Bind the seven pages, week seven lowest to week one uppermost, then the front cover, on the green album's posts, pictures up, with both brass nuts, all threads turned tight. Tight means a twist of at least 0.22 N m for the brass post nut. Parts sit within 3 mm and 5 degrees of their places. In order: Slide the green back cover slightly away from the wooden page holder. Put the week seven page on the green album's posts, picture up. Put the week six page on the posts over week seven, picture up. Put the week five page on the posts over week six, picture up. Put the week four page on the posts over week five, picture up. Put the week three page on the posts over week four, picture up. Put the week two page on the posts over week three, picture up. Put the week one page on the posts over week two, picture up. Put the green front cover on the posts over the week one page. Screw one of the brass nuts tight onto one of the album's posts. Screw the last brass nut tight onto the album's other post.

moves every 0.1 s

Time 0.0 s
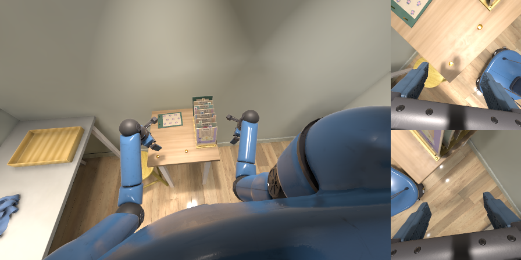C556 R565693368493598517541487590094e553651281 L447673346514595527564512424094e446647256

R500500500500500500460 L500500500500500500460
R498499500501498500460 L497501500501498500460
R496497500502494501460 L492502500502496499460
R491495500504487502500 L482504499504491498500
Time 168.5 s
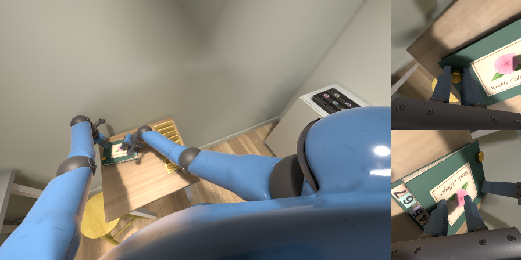C556 R398694350429570500430429498030e499628304 L367696353500600500590500457020e408614289

hold
hold
L499504501500516500500
L499504501500534500500
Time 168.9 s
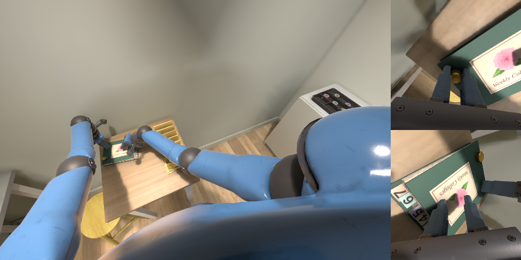C556 R397694350429570500430429498030e499628304 L367696353500600500582500442020e408614289

L500504501500546500500
L500504500500554500500
L499504500500557500500
L499504500499558500500
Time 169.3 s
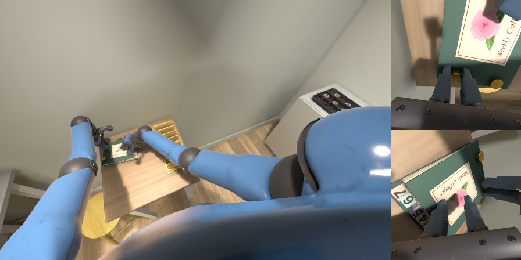C556 R397694350429570500430429498030e499628304 L368696353500600500526500403020e408616288

L499504500499558500500
L498504500500557500500
L498504500499557500500
L498503500499558500500
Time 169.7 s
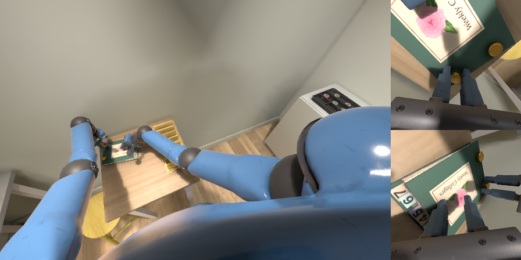C556 R397694350429570500430429498030e499628304 L367696352500600500442500418020e409617288

L497503501499558500500
L497503501499558500500
L497503501499558500500
L497503502499557500500
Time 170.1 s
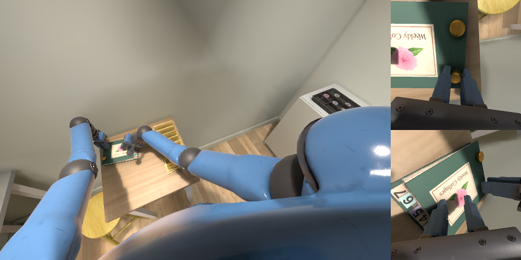C556 R397694350429570500430429498031e499628304 L367696352500600500400500503020e408617287

L497503502499557500500
L497503502499558500500
L498503503499558500500
L498503503499557500500
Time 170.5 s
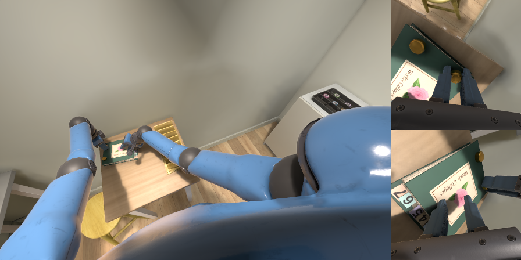C556 R397694350429570500430429498031e499628304 L366696352500600500438500578020e408616288

L498503503499558500500
L499503503499558500500
L499503503499557500500
L499503503499556500500
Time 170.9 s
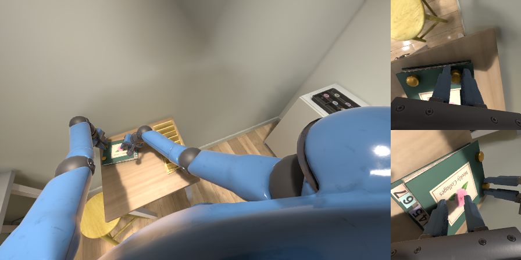C556 R397694350429570500430429499030e499628304 L366696353500600500509500600020e407614289

L500503503499550500500
L500503503499540500500
L500503502499524500500
hold
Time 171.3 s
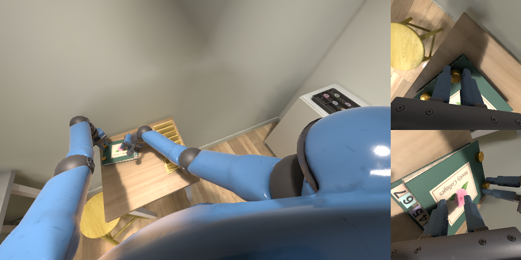C556 R397694350429570500430429498030e499628304 L366696353500600500563500578020e407613290

hold
hold
L500503500499498500510
L501504499499493500509
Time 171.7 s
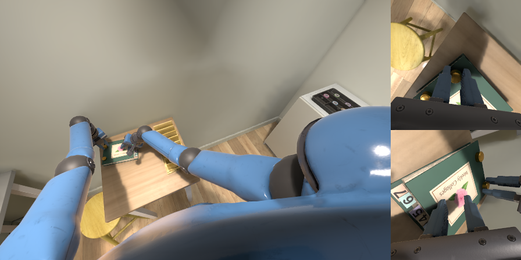C556 R398694350429570500430429499030e499628304 L366696353500600500561500579020e407614289

L502504499499481500500
L502504499499467500500
L502504499499455500500
L499502501500447500500
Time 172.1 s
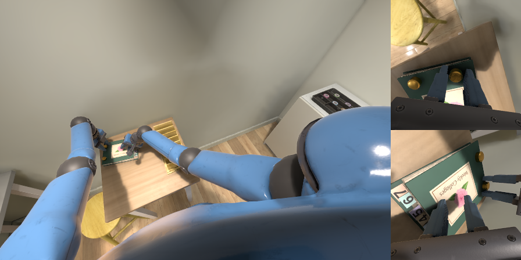C557 R399697346429570501430429500030e499631297 L369700349500600500512500599029e408618285

L499501501500444500500
L499501501500443500500
L499502501500443500500
L499501501500444500500
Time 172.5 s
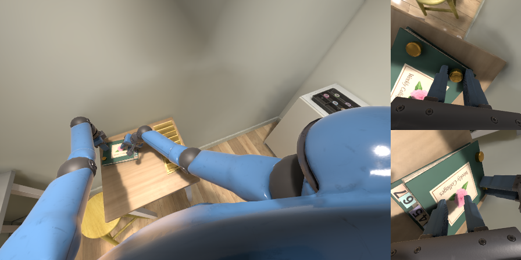C557 R399697346429570501430429500030e499631297 L369700349500600500432500573029e408619284

L499501501500444500500
L499502501500443500500
L499502501500443500500
L498501501500443500500
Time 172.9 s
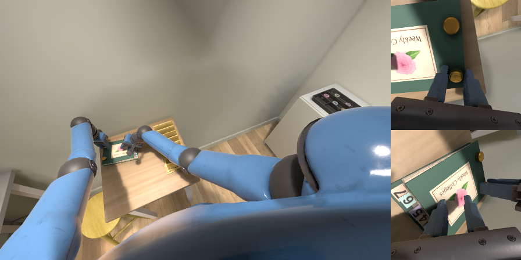C557 R399697346429570501430429500030e499631297 L369700349499600500400499506029e408619284

L499501501500444500500
L499501501500444500500
L499502501500443500500
L499502502500443500500
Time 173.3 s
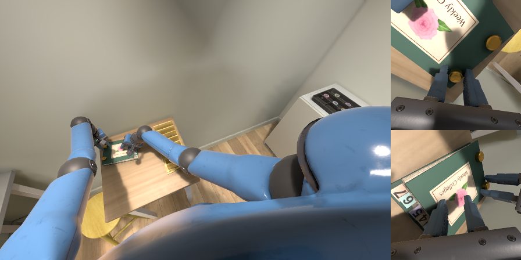C557 R399697346429570501430429500030e499631297 L368700349499600500431499428029e408619284

L499502502500444500500
L499501501500444500500
L499501501500443500500
L499502501500443500500
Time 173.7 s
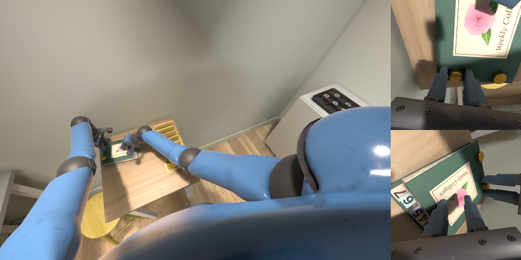C557 R399697346429570501430429500030e499631297 L369700349500600499521499402029e408618285

L498502501501444500500
L499502501501445500500
L499501501500451500500
L499501501500461500500
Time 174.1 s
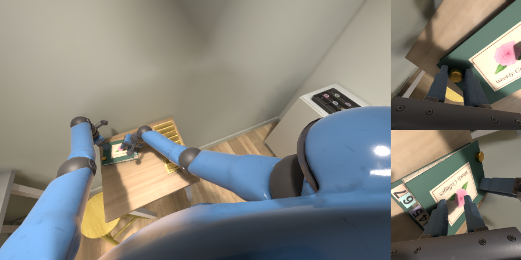C557 R399697346429570501430429500030e499631297 L368700349500600500584500446029e408618285

L499502501500478500500
L499502501500492500500
hold
hold
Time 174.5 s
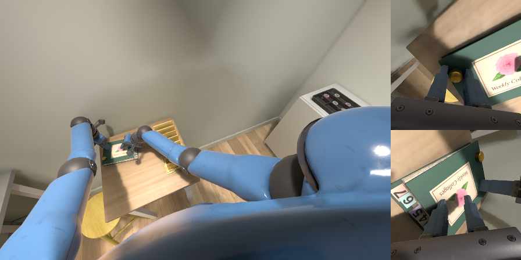C557 R399697346429570501430429500030e499631297 L368700349499600500590501457029e408619284

L499501501499503500470
L499501501499508500500
L499501501500520499500
L499502501500533499500
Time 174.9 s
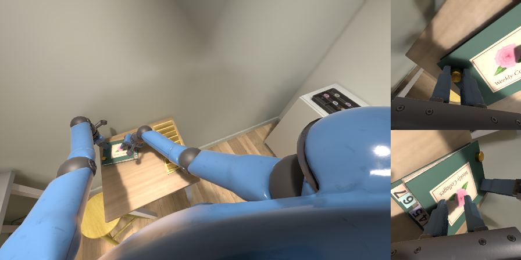C557 R399697346429570501430429500030e499631297 L368700349500600500578500438021e408618284

L499502501500545500500
L499502501500553499500
L499502501499556499500
L499502501499556500500
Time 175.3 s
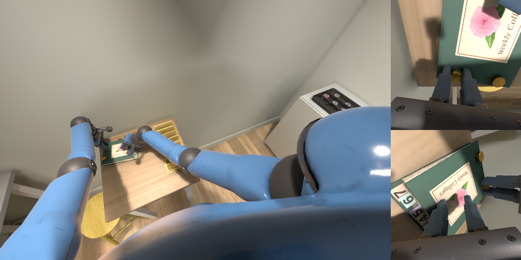C556 R397694350429570500430429498030e499628304 L367697353499600500512500401021e408615288

L499502501499556500500
L499502501499557500500
L499502501499557500500
L499502501499556500500
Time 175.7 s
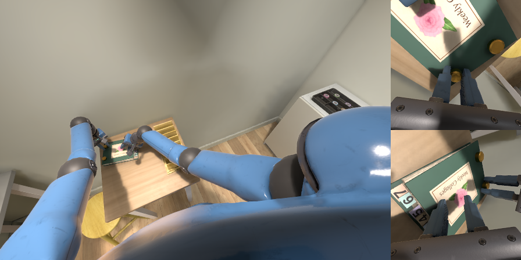C556 R397694350429570500430429498030e499628304 L367697353500600501432500427021e408616288

L499502501499556500500
L499502501499557500500
L499502501499557500500
L499502501499556500500
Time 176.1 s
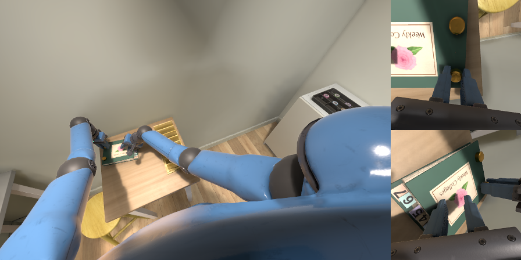C557 R399697346429570501430429500030e499631297 L368700349500600500400500507021e408619284

L499502501499556501500
L499502501499557501500
L499502501499557501500
L499502501499556501500
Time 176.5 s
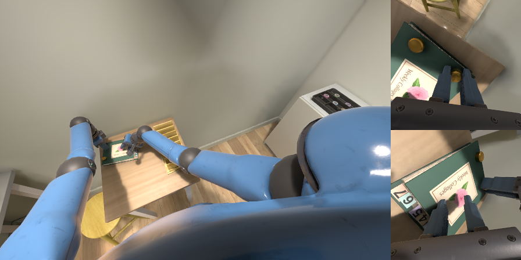C557 R399697346429570501430429500030e500631297 L368700349500600500441500580021e408618284

L499501501499556501500
L499501501500557500500
L499501501500557500500
L499501501500555500500
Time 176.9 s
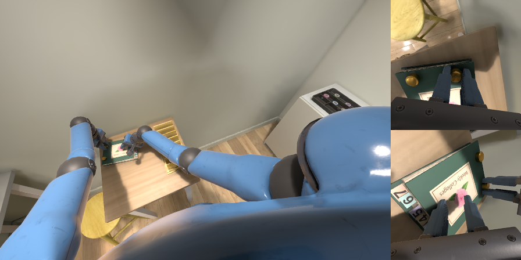C557 R399697346429570501430429500030e500631297 L368700349500600500523500597021e408618284

L499501501500549500500
L499501501500539500500
L499501501500522500500
L499501501500508500500
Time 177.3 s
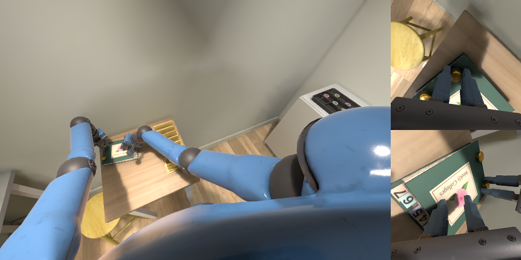C557 R399697346429570501430429500030e500631297 L368700349500600500564500577021e408618284

hold
hold
L499501501500497500510
L499501501500492500509
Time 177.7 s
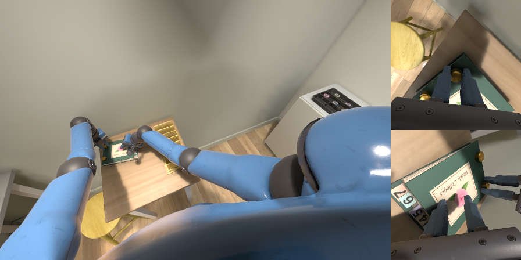C557 R399697346429570501430429500030e500631297 L368700349500600500563500578021e408618284

L499501501500480500500
L499501501500467500500
L499502501500455500500
L499502501500447500500
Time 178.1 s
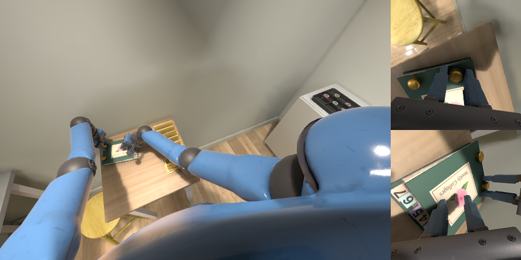C557 R399697346429570501430429500030e499631297 L368700349500600500522500598030e408619284

R502511498 L499502501500444500500
L499501501500444500500
L499501501500444500500
L499501501500443500500
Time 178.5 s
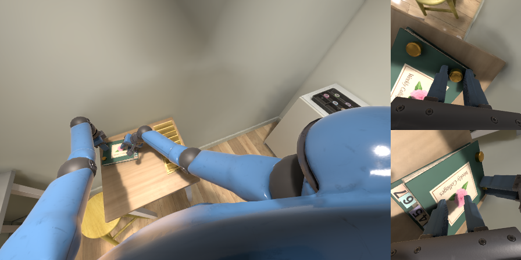C557 R399697346429570501430429500030e499631297 L368700349500600500432500573030e408619284

L499501501500443500500
L499502501500444500500
L499502501500444500500
L499501502500444500500
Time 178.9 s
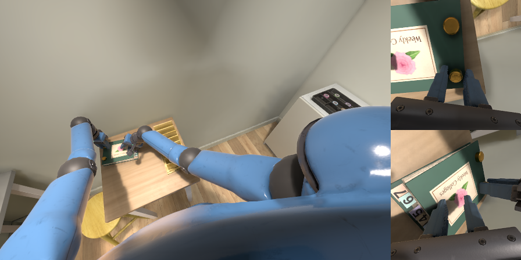C557 R399697346429570501430428500030e500631297 L368700349499600500400499495030e408619284

L499501502500444500500
L499501501500444500500
L499501501500443500500
L499502501500443500500
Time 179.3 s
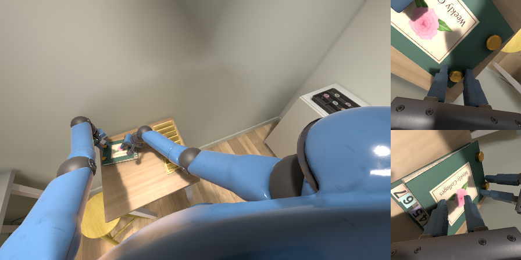C557 R399697346428570501430428500030e500631297 L368700349499600499439499421030e408618285

L499502501500444500500
L499502501500444500500
L499501501501443500500
L499501501501443500500
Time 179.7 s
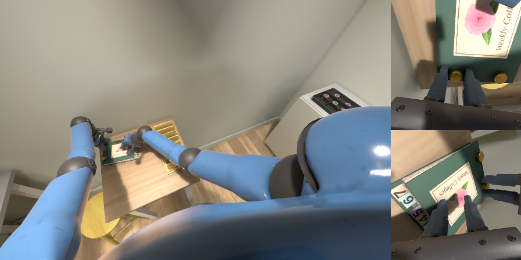C557 R399697346428570501430428500030e500631297 L368700349500600500511500401030e408618285

L499502500500444500500
L499501501500445500500
L499501501500451500500
L499502501500461500500
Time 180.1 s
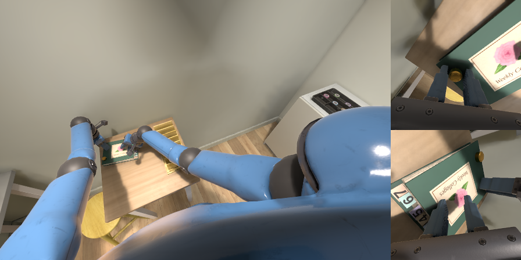C557 R399697346428570501430428500030e500631297 L368700349500600500584500445030e408619284

L499502501500477500500
hold
hold
hold
